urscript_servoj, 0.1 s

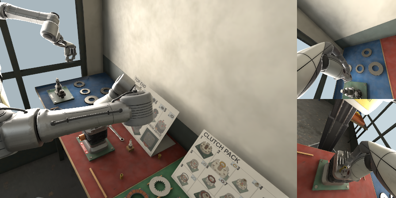R joints 89 38 -100 85 -44 73 71, 490 -23 1043, 0 -2 -100, -92 38 -1, 0, tips 17 40 134, 17 62 136, 7 49 68, -11 46 60. L joints 88 105 -85 122 -110 69 -107, 504 439 1169, 0 0 -100, -87 -50 0, 0, tips 19 -45 122, 19 -58 124, 7 -47 74, -11 -45 65. Torso joints 821. Base. Camera 154 -748 1757, 53 62 -58, 80 -59 11
servoj([1.5620, 0.6584, -1.7462, 1.4859, -0.7608, 1.2826, 1.2371]) # right
rq_move(255) # right
set_thumb([0.017, 0.040, 0.134]) # right
set_index([0.017, 0.062, 0.136]) # right
set_middle([0.007, 0.049, 0.068]) # right
set_ring([-0.011, 0.046, 0.060]) # right
servoj([1.5383, 1.8279, -1.4785, 2.1280, -1.9139, 1.2019, -1.8670]) # left
rq_move(255) # left
set_thumb([0.019, -0.045, 0.122]) # left
set_index([0.019, -0.058, 0.124]) # left
set_middle([0.007, -0.047, 0.074]) # left
set_ring([-0.011, -0.045, 0.065]) # left
set_torso([0.821])
set_base([0.000, 0.000, 0.0000])

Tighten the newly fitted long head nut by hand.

servoj([1.5339, 0.7977, -1.7522, 1.6429, -0.7489, 0.9605, 1.5905]) # right
set_thumb([0.023, 0.080, 0.112]) # right
set_index([0.026, 0.021, 0.111]) # right
set_middle([0.007, 0.048, 0.068]) # right
set_thumb([0.019, -0.046, 0.121]) # left
set_index([0.020, -0.055, 0.123]) # left
set_ring([-0.010, -0.045, 0.066]) # left
set_base([0.000, 0.000, -0.0002])
